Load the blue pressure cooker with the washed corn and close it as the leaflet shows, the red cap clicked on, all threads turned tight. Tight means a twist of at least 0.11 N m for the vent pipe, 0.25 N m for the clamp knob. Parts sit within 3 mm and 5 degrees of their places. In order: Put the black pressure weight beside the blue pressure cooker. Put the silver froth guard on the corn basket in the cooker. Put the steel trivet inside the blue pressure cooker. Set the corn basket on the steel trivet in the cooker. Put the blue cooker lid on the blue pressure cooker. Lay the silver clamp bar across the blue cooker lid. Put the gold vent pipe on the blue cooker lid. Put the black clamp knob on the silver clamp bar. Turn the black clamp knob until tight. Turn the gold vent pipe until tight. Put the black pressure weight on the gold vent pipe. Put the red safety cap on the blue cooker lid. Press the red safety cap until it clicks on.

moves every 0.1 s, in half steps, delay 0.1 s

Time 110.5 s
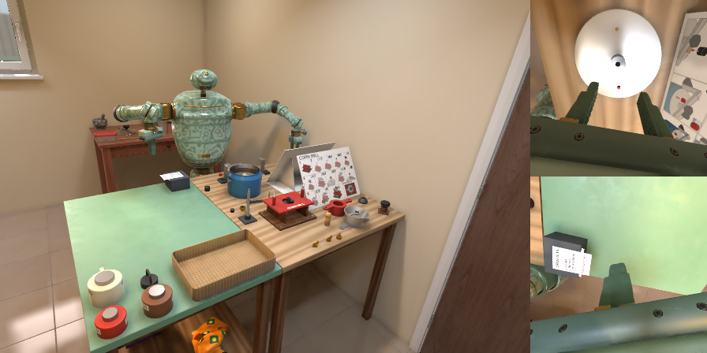C523 R371627612499600501452500412000e317588659 L567664756500600499540500408055e529593817

L505540506
L500522500500502500500
hold
hold
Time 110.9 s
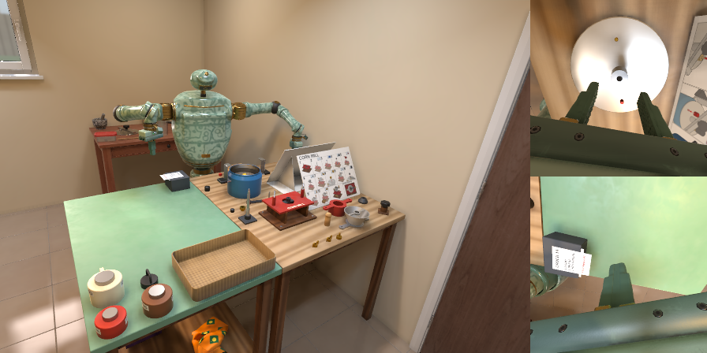C523 R371627612499600501452500412000e317588659 L568671758500600500536500407055e530594816

L498498500
L498502500
L502518500500494500500
L504536500500490500500
L502544500500492500500
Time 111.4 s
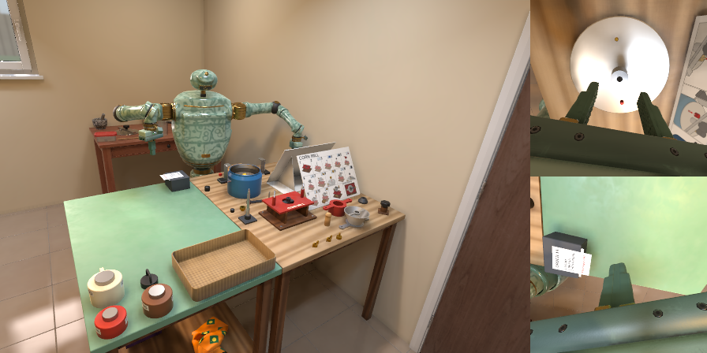C523 R371627612499600501452500412000e317588659 L568673758500600500537500407055e530594815

L502546502500496498500
L500544502500498498500
L500538500
L500528500
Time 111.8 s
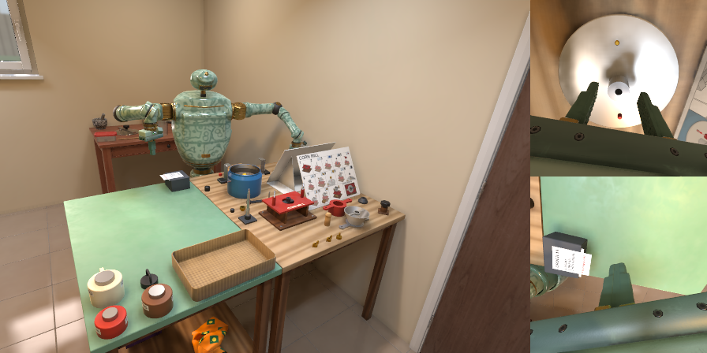C523 R371627612499600501452500412000e317588659 L569683758500600500541500409055e532595812

L500518500
L500508502
hold
hold
